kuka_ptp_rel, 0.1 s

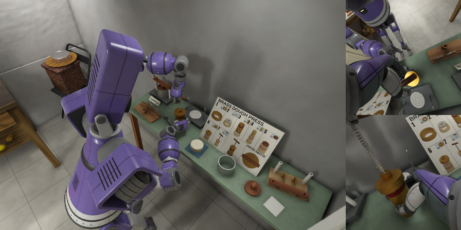R joints 46 -4 -64 74 -26 -45 129, 513 220 900, 34 77 -53, 91 -41 0, 54, tips 15 12 124, 24 81 125, 7 81 125, -10 43 56. L joints 113 43 -92 87 102 -96 -114, 509 226 1101, 46 19 -87, 80 33 50, 44, tips 15 -16 124, 24 -76 125, 6 -74 125, -10 -42 61. Torso joints 501. Base. Camera -5 -516 1854, 38 60 -71, 84 -54 -1

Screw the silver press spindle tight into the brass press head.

R: GRIP(39.1)
L: GRIP(71.5)
L: SET_thumb({thumb_x 0.0, thumb_y 4.1, thumb_z -0.2})
L: SET_index({index_x 0.0, index_y -4.3, index_z 0.0})
L: SET_middle({middle_x -0.1, middle_y -4.0, middle_z 0.0})
L: SET_ring({ring_x 0.0, ring_y 0.3, ring_z 1.7})
